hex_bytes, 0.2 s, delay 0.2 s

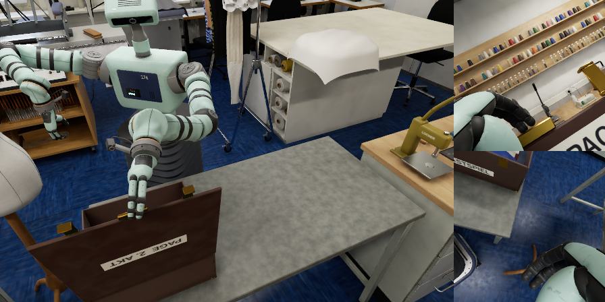R -644 611 952, 11 79 61, -14 62 -77, 34, tips 12 16 104, 18 63 105, 3 63 105. L -192 437 385, -13 77 -62, -33 56 76, 48, tips 13 -10 105, 18 -70 105, 3 -70 105. Base. Camera 935, -1 61 80, 100 2 0

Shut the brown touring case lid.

80080080080080080093680080080080080080080080080080280081580080080064B7FF7F180080080E80080080F800800800800
